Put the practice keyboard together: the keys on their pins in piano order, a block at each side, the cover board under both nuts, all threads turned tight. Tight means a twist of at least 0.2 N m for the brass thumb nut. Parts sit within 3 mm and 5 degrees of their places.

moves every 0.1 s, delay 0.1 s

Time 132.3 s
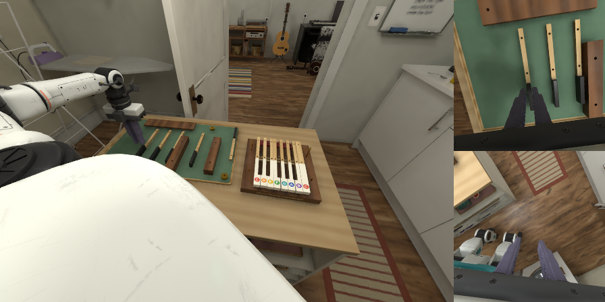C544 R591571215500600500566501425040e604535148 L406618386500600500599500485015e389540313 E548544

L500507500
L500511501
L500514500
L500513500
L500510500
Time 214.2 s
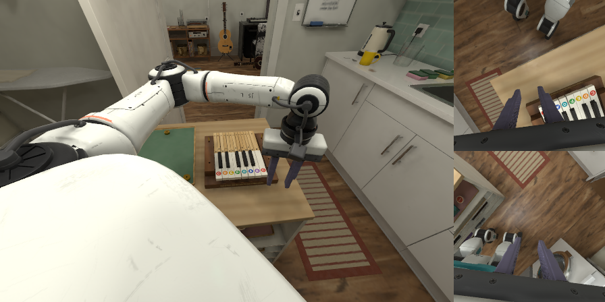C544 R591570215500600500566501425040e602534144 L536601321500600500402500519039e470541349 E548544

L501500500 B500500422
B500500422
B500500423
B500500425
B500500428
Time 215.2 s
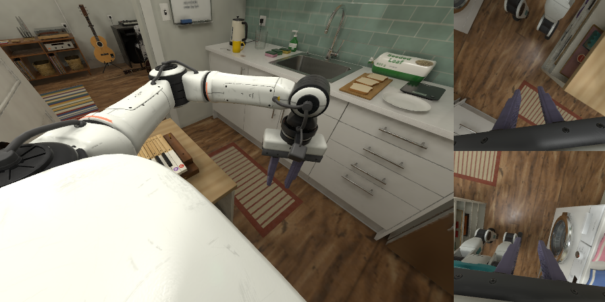C544 R591570215500600501566501425040e604534147 L536601321500600500402500519039e466541348 E548544

B500500473
B500500482
R500500501 L499500501 B500500492
B493500498
B478500500
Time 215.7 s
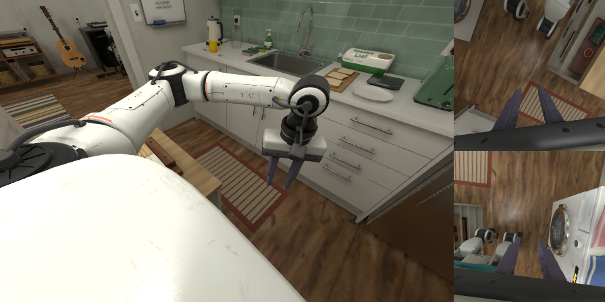C544 R591570215500600501566501425040e604534148 L536601321500600500402500519039e466541348 E548544

B463500500
B453500499
B452500499
B459500499
B473500500
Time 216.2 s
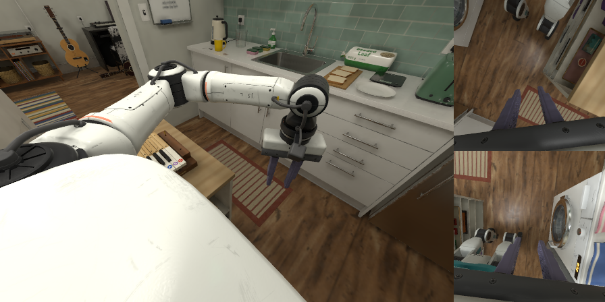C544 R591570215500600500566501425040e605535148 L536601321500600500402500519039e466541349 E548544

B490500501
B501500509
B503500523
L499501501 B501500539
R498499500 B500500552
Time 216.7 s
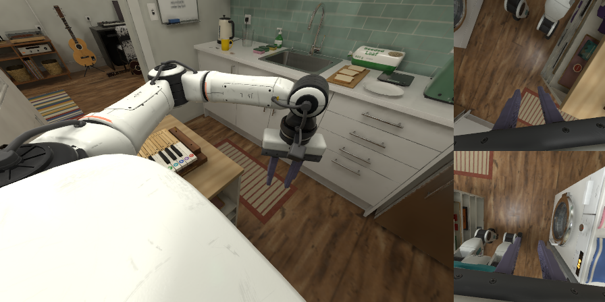C544 R591570215500600501566501425040e604534148 L535601321500600500402500519039e465541348 E548544

B499500561
L500500500 B499500567
R500500501 B500500569
B500500567
L500500501 B500500561
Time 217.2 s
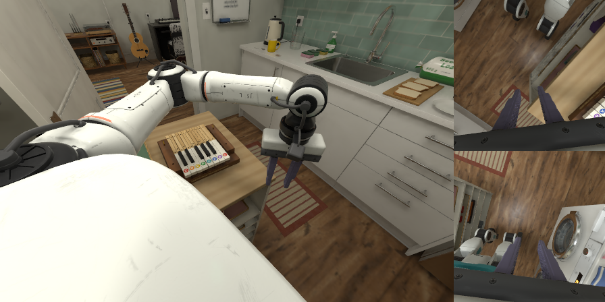C544 R591570215500600500566501425040e605535148 L535601321500600500402500519039e466541348 E548544

R500500499 B500500551
B500500539
L501500499 B500500525
R500500499 B500500511
L501500499
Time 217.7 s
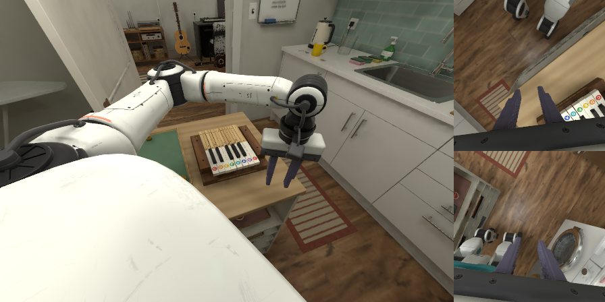C544 R591570215500600500566500425040e605534148 L535601321500600500402500519039e466541348 E548544

hold
hold
R500500500
hold
hold
L495500502500498500529
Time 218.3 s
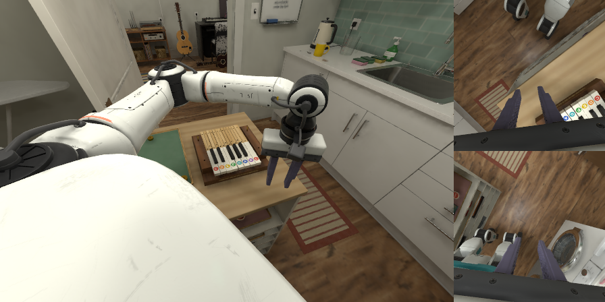C544 R591570215500600500566501425040e605534148 L536601321500600500402500519039e466541348 E548544

L489500504500496500500
L480500508500493500500
L471501512500490500500
L460501516500486500500
L451501520500483500500
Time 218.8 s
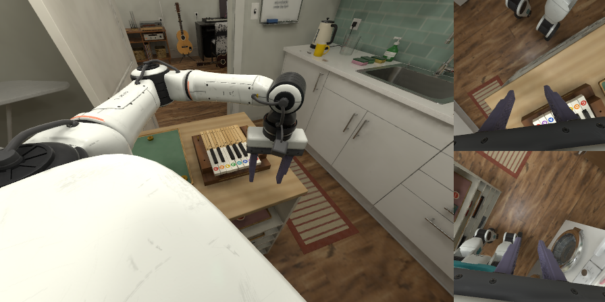C544 R591570215499600500566501425040e604534148 L522602326501600500400501502068e450541349 E548544

L446501522500481501500
L443501523499480501500
L442500523500480500500
L442501523500480501500
L442501524500479501500
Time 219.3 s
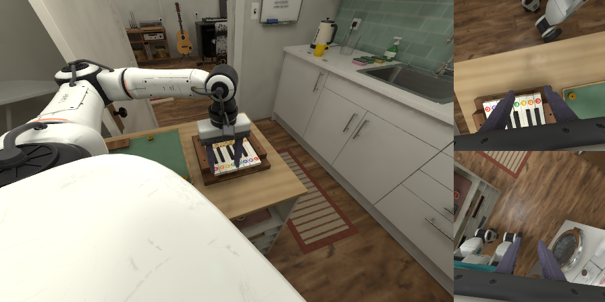C544 R591570215499600501566501425040e605535148 L491602339501600500406501465068e416538339 E548544

L442501524500479501500
L442501523500480501500
L442500524500480501500e462493462
L442500524500480501500e469496463
L442501524500479500500
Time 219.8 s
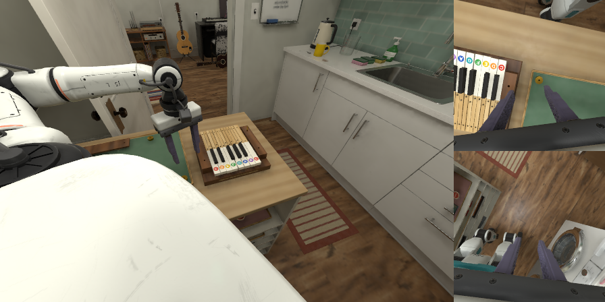C544 R591570215500600501566501425040e605535148 L459602353501600500427500431068e392533318 E548544

L442502523500479501500
L442501524500480501500
L442501524501480501500e490498480
L442501523501480501500e493501485
L442501524500480501500e495499489
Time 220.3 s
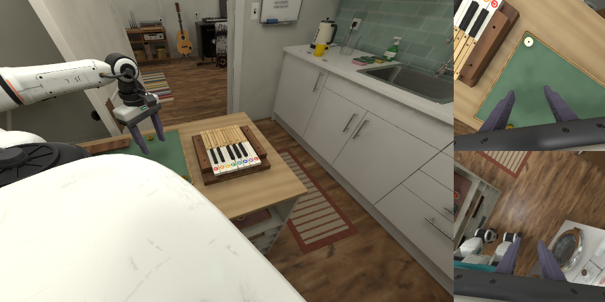C544 R591570215500600500566501425040e605534148 L430603365501600500456500410068e385531306 E548544

L442501524500479501500e498498495
L443501524501479501500e500499500
L443501524501480501500e502501505
L442501524501480501500e504503510
L443501524501480501500e507504517
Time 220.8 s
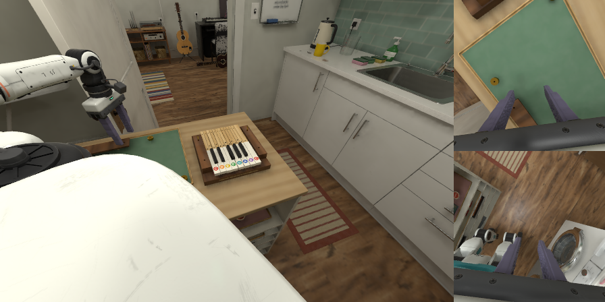C544 R591570215500600501566501425040e605534148 L394603379501600500498500400068e385531305 E548544

L446502524500481501500e512503522
L449503523500481501500e516506527
L457513520501484501500
L468527515501488501500
L481531510501493502500
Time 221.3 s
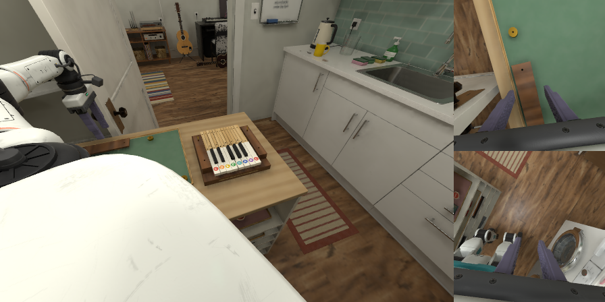C544 R591570215500600501566501425040e605534148 L370608389502600499528499404068e392534317 E548544

L492527506
L498519503
L500512502
hold
hold
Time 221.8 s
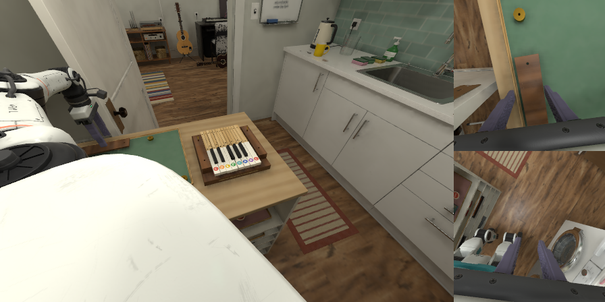C544 R591570215500600500566501425040e605534148 L366619391500600500532500405068e397537324 E548544

L500500500
hold
hold
L499502498
L496505495500499500500
L494509494
